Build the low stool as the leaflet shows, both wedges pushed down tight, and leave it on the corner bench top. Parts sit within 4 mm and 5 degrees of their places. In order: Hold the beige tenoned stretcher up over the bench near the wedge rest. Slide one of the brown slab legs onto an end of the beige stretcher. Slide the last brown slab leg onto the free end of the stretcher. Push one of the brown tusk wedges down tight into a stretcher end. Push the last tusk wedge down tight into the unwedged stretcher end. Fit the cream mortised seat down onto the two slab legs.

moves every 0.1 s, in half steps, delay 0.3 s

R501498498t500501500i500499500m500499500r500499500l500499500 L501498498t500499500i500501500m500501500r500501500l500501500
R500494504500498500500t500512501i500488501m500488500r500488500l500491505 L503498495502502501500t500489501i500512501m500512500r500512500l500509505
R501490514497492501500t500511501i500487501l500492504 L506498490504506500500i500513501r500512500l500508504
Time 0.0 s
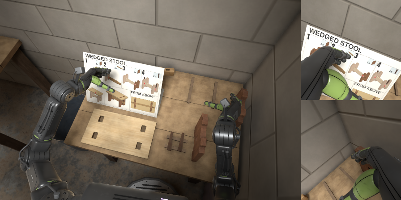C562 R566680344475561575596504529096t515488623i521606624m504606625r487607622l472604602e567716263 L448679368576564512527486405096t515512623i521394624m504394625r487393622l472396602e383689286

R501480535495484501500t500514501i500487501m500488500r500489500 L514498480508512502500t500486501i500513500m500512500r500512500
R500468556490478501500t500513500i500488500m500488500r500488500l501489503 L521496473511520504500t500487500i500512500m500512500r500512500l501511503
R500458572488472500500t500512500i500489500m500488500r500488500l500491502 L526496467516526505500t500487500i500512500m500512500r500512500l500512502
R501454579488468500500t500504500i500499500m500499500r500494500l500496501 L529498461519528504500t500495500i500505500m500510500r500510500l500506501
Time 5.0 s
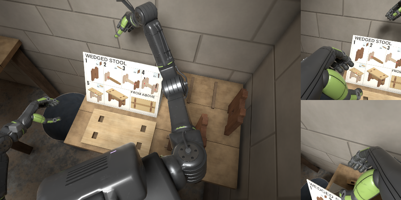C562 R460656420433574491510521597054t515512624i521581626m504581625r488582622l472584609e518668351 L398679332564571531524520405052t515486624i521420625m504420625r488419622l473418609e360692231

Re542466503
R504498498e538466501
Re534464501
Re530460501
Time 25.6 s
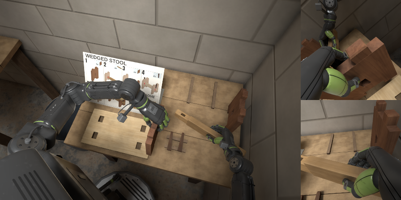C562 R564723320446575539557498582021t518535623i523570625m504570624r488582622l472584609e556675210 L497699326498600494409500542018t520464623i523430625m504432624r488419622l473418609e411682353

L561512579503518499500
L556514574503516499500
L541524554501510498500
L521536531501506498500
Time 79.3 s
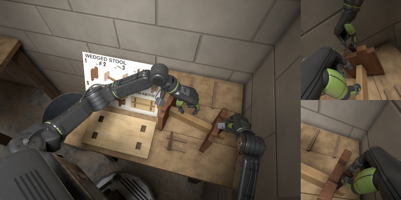C562 R575698321481597516549495587000t521538624i518557625m506545563r490543556l478541551e553679223 L532688334513597481403517518019t515477625i515429626m506457574r490460566l479461560e437679346

R508482502496500514500
R516470505496500528500
R510478506498500520500t498519492
R501498505
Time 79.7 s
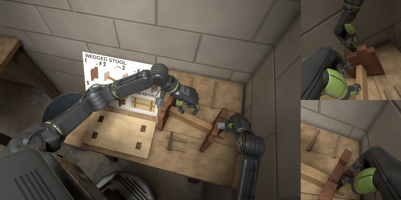C562 R575698321480597516549496587000t520538624i516557625m506545563r490543556l478541551e553679223 L532688334513597482403517518019t515477625i515429626m506457574r490460566l479461560e437679346

R499506502
R499506502
R498504499
R497502498
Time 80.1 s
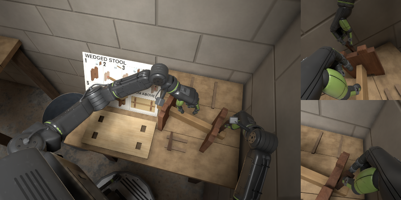C562 R577695323468594514549503587000t519538624i516557625m506545563r490543556l478541551e553676228 L532688335513597481403517518019t515477625i515429626m506457574r490460566l479461560e437679346

R497500498t499519493
hold
hold
hold
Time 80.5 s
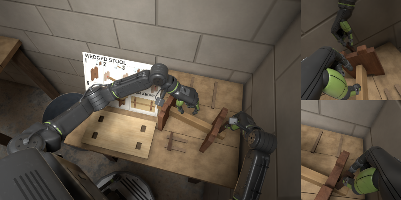C562 R577697323469594514549503587000t518538624i516557625m506545563r490543556l478541551e553677228 L532688334513597482403517518019t515477625i515429626m506457574r490460566l479461560e437679346

R496498500501498498500
R494498499
R494498499501498498500
R497498498504498498500
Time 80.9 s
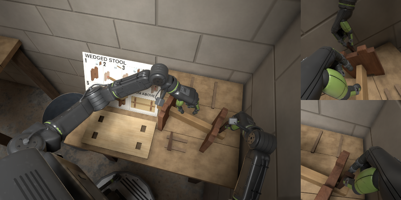C562 R577697323469594515549503587000t516538624i516557625m506545563r490543556l478541551e553677228 L532688335513597481403517518019t515477625i515429626m506457574r490460566l479461560e437679346

R497498498504498498500
R494500499504498498500
R494500499505496496500
R495500497504496493500
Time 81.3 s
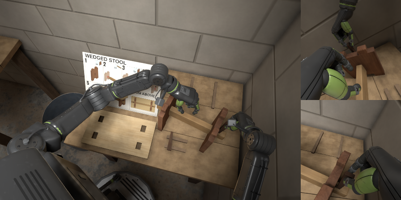C562 R577697322470594516548500588000t516538624i516557625m506545563r490543556l478541551e553677227 L532688335513597481403517518019t515477625i515429626m506457574r490460566l479461560e437679346

R494500499503498495500
R492500498505496496500
R494500499505496496500
R494500499505496496500
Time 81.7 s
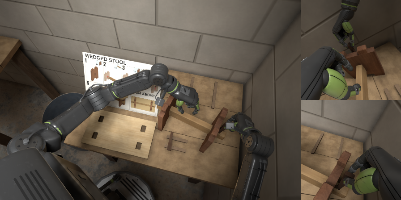C562 R576698322473595518546496589000t516538624i516557625m506545563r490543556l478541551e553679225 L532688335513597481403517518019t515477625i515429626m506457574r490460566l479461560e437679346

R494500499505498496500
R494498499505498496500t500519492i504480491
R495498497
R495500497502498497500
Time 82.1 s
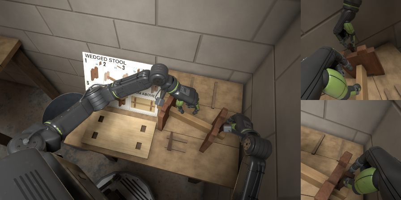C562 R575698322475595520543492590000t516538624i516557625m506545563r490543556l478541551e552680224 L532688335513597481403517518019t515477625i515429626m506457574r490460566l479461560e437679346

R496498500502498497500
R496498500
R496498500503498499500
hold
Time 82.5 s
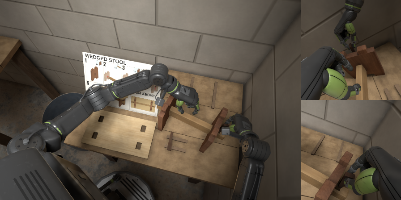C562 R575699322478595522541489590000t514537624i516556625m506545563r490543556l478541551e552681222 L532688334513597481403517518019t515477625i515429626m506457574r490460566l479461560e437679346

R497496501500500500500
hold
Rt504519493i503481492
R497498498498502499500
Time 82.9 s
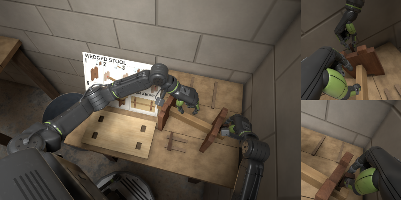C562 R575699322478595523540487591000t514537624i516556625m506545563r490543556l478541551e552682221 L532688334513597481403517518019t515477625i515429626m506457574r490460566l479461560e437679346

R497496498497504501500
R496496500498506503500
R497496501498506503500
R496498500496508502500
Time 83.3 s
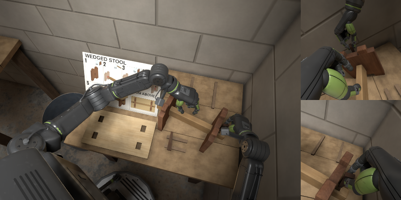C562 R575699322478595522542489590000t514537624i516556625m506545563r490543556l478541551e552682222 L532688335513597481403517518019t515477625i515429626m506457574r490460566l479461560e437679346

R496496500495510501500
R496496500494510503500
R498496499495510504500
R497498498495510504500
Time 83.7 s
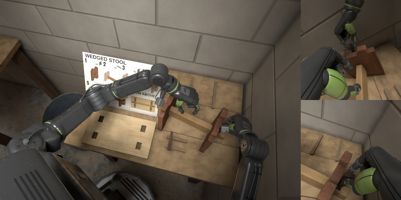C562 R575699322477595521547492588000t514537624i516556625m506545563r490543556l478541551e552681222 L532688334513597481403517518019t515477625i515429626m506457574r490460566l479461560e437679346

R496498500496508502500
R496496500496508502500
R497496498496508502500
R497496498497506501500
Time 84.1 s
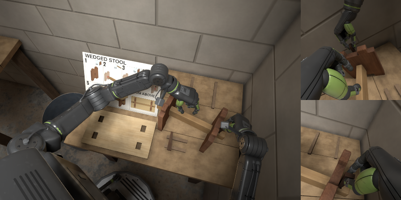C562 R575699322475595519553497584000t514537624i516556625m506545563r490543556l478541551e552681223 L532688335513597481403517518019t515477625i515429626m506457574r490460566l479461560e437679346

R497496501497504501500
hold
hold
Rt504520492i503482492
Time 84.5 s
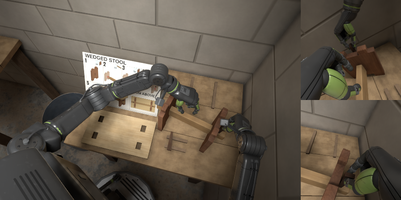C562 R575698322475595518558499582000t514537624i516556625m506545563r490543556l478541551e552680224 L532688335513597481403517518019t515477625i515429626m506457574r490460566l479461560e437679346

hold
hold
R496500500502498501500
R496502500502496501500
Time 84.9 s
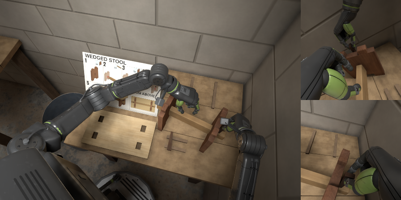C562 R575698322475595518558500581000t514537624i516556625m506545563r490543556l478541551e552680225 L532688335513597481403517518019t515477625i515429626m506457574r490460566l479461560e437679346

R499506502
R501506503
R498506503
R498504503
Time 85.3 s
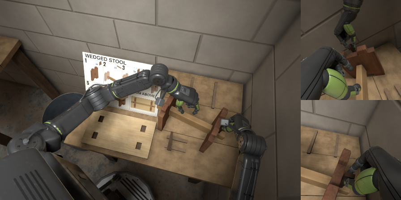C562 R574699322474595518557500582000t514537624i516557625m506545563r490543556l478541551e552680225 L532688335513597481403517518019t515477625i515429626m506457574r490460566l479461560e437679346

R497506501
R497508498
R496508495
Rt504518493
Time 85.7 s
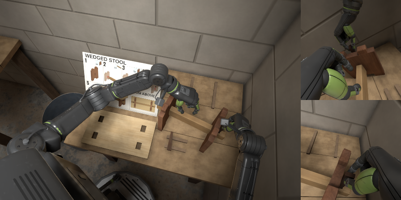C562 R575700323474595519557499582000t515538624i516557625m506545563r490543556l478541551e552681225 L532688334513597482403517518019t515477625i515429626m506457574r490460566l479461560e437679346

R497508498
hold
hold
R495506497500498500500
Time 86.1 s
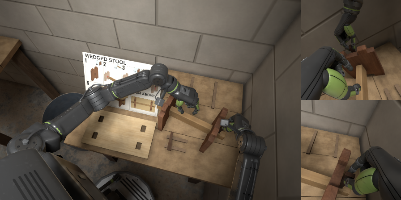C562 R575700323474595519557499582000t516538624i516557625m506545563r490543556l478541551e552681225 L532688334513597481403517518019t515477625i515429626m506457574r490460566l479461560e437679346

R495504497500496500500
R497502498501496498500
R497500498501496498500
R495498497503494499500
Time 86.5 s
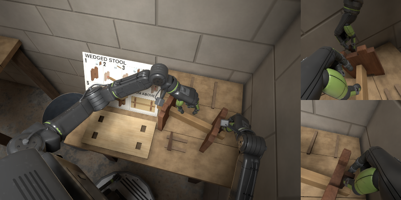C562 R575700323474595519556499583000t516538624i516557625m506545563r490543556l478541551e552681225 L532688335513597481403517518019t515477625i515429626m506457574r490460566l479461560e437679346

R495496497503494499500
R497494498503496499500
R498492499t501519493i503481492
R497494501500498500500
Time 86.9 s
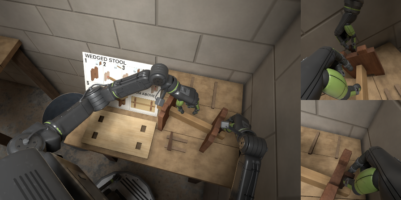C562 R575700322474594520553497585000t516538624i516557625m506545563r490543556l478541551e552681224 L532688335513597481403517518019t515477625i515429626m506457574r490460566l479461560e437679346

hold
hold
hold
R498498499501498498500
